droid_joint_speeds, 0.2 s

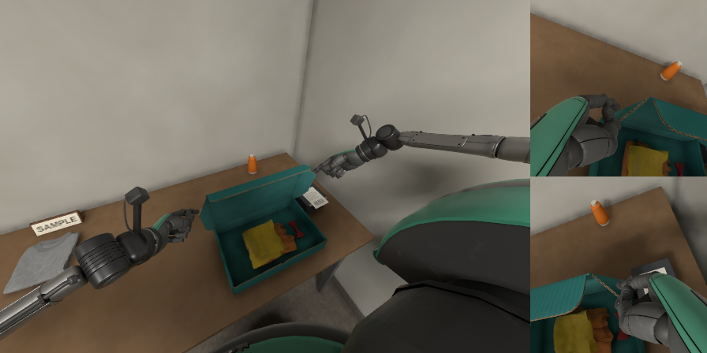R joints 39 96 -60 95 132 -47 24, 401 -413 282, -9 79 -60, 82 -29 -50, 0, tips 28 81 91, 28 108 123, 5 40 64, -10 38 59, -22 38 55. L joints 45 53 -70 128 32 -50 124, 401 -3 271, 3 -83 -56, -89 -28 37, 0, tips 28 -84 88, 29 -110 121, 6 -40 64, -10 -38 59, -22 -38 55. Torso joints 421. Base. Head -26 41. Camera 78 -37 688, 67 -33 -66, -43 -90 0

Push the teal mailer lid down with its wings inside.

[0.16, 0.04, -0.16, 0.09, -0.03, 0.04, 0.04, 1.00, 0.000, 0.000, 0.000, 0.000, 0.000, 0.000, 0.000, 0.000, 0.000, 0.000, 0.000, 0.000, 0.000, 0.000, 0.000, -0.05, -0.05, 0.00, 0.05, -0.12, -0.09, 0.11, 1.00, 0.000, 0.000, 0.000, 0.000, 0.000, 0.000, 0.000, 0.000, 0.000, 0.000, 0.000, 0.000, 0.000, 0.000, 0.000, 0.000, 0.000, 0.000, 0.00, 0.00, 0.00]
